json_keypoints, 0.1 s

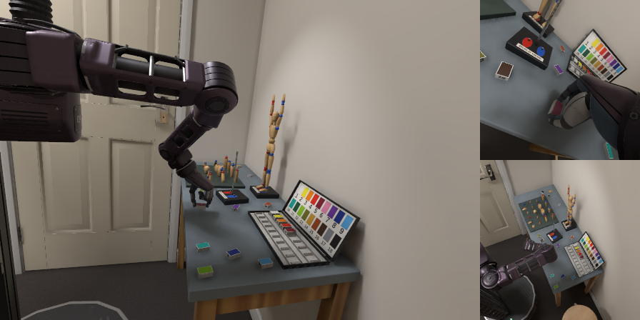R 441 -47 32, 0 0 -100, 92 -39 0, 15, tips 12 19 105, 13 58 105, 5 37 61, -8 34 54, -18 33 49. Base. Camera 177 -667 345, 52 83 -22, 86 -50 12
{"arm": {"points": [440.2, -46.4, 151.9, 424.3, -39.7, 31.8, 456.9, -53.4, 31.9], "thumb": [12.4, 19.3, 104.5], "index": [12.6, 57.7, 105.5], "middle": [5.3, 36.7, 60.8], "ring": [-8.0, 33.8, 54.3], "little": [-17.9, 33.0, 49.1]}, "base": [0.0, 0.0, 0.000]}

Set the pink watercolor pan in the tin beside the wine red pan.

{"arm": {"points": [462.5, -74.7, 161.5, 453.3, -71.1, 41.4, 472.2, -78.4, 41.5], "thumb": [13.4, 32.3, 101.5], "index": [14.6, 44.8, 102.5], "middle": [5.2, 36.7, 57.8], "ring": [-8.1, 33.8, 52.2], "little": [-16.8, 32.6, 47.8]}}
